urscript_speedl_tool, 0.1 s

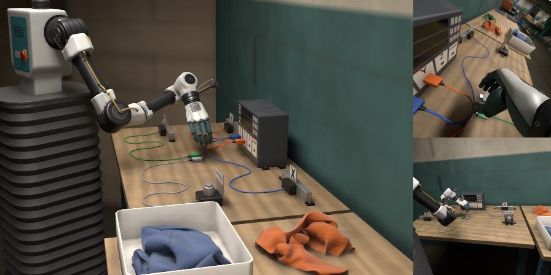R -1 562 1943, 22 97 3, 19 -1 -98, 37, tips 15 21 124, 21 73 125, 4 73 125, -12 74 122, -27 75 109. Base. Camera 641, 0 28 96, 100 1 0

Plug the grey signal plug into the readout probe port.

speedl(in_tool([-0.139, 0.069, 0.017, 0.00, 0.00, 0.00]), a=5)
rq_move(154)
set_thumb([0.000, 0.000, 0.000])
set_index([0.000, 0.000, 0.000])
set_middle([0.000, 0.000, 0.000])
set_ring([0.000, 0.000, 0.000])
set_little([0.000, 0.000, 0.000])
set_base([0.000, 0.000, 0.00])
